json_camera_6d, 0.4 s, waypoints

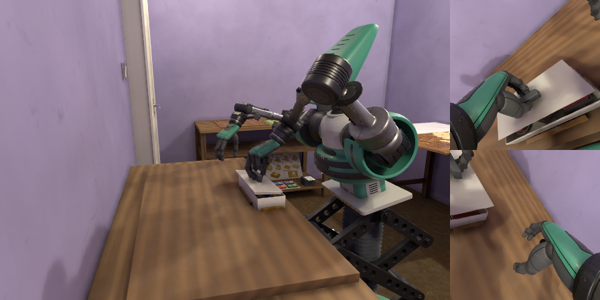R 14 25 1347, 1 97 24, -75 17 -64, 64, tips 15 7 124, 24 86 125, 6 86 125, -10 41 66, -22 39 60. L 112 90 1103, -6 98 20, 98 2 21, 11, tips 15 -32 124, 24 -58 126, 7 -58 125, -10 -43 56, -22 -42 51. Base. Camera 1282, -3 -97 -24
{"right": {"position": [0.014, 0.025, 1.347], "rotation": [0.660, 0.174, -0.731, -0.751, 0.167, -0.639], "gripper": 0.064, "thumb": [0.015, 0.007, 0.124], "index": [0.024, 0.086, 0.125], "middle": [0.006, 0.086, 0.125], "ring": [-0.010, 0.041, 0.066], "little": [-0.022, 0.039, 0.060]}, "left": {"position": [0.112, 0.090, 1.103], "rotation": [-0.201, -0.205, 0.958, 0.978, 0.021, 0.210], "gripper": 0.011, "thumb": [0.015, -0.032, 0.124], "index": [0.024, -0.058, 0.126], "middle": [0.007, -0.058, 0.125], "ring": [-0.010, -0.043, 0.056], "little": [-0.022, -0.042, 0.051]}, "base": [0.000, 0.000, 0.000]}

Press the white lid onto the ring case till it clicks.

{"right": {"position": [0.013, 0.025, 1.347], "rotation": [0.660, 0.174, -0.731, -0.751, 0.166, -0.639], "gripper": 0.065, "thumb": [0.015, 0.007, 0.124], "index": [0.024, 0.086, 0.125], "middle": [0.006, 0.086, 0.125], "ring": [-0.010, 0.041, 0.066], "little": [-0.021, 0.039, 0.060]}, "left": {"position": [0.118, 0.093, 1.114], "rotation": [-0.199, -0.200, 0.959, 0.977, 0.039, 0.210], "gripper": 0.000, "thumb": [0.017, -0.051, 0.117], "index": [0.022, -0.048, 0.122], "middle": [0.006, -0.050, 0.121], "ring": [-0.011, -0.043, 0.056], "little": [-0.021, -0.041, 0.051]}, "base": [0.000, 0.000, 0.000]}
